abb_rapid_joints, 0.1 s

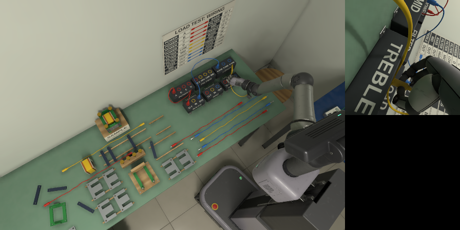R joints 105 56 13 88 -59 48 -72, 563 -384 56, 76 -48 -43, 59 79 15, 0, tips 11 29 89, 16 46 91, 5 38 53, -8 36 47. Torso joints 797. Base. Camera 232 446 1329, 28 -28 -92, -69 -72 1
MoveAbsJ [104.6,56.3,13.5,88.4,-58.7,48.0,-71.7], vmax, fine, tool0;
g_MoveTo 0.1;
Set_thumb [10.9,29.4,89.2];
Set_index [15.9,46.0,90.8];
Set_middle [5.4,38.1,53.0];
Set_ring [-8.3,36.0,47.3];
Set_torso [796.6];
Set_base [0.0,0.0,0.0];

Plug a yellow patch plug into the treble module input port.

MoveAbsJ [102.9,55.8,13.8,87.5,-58.8,48.3,-71.1], vmax, fine, tool0;
g_MoveTo 0.0;
Set_thumb [17.9,45.7,80.5];
Set_index [19.1,29.8,80.3];
Set_middle [5.4,38.2,53.0];
Set_ring [-8.2,36.0,47.2];
Set_base [-0.1,0.0,0.0];
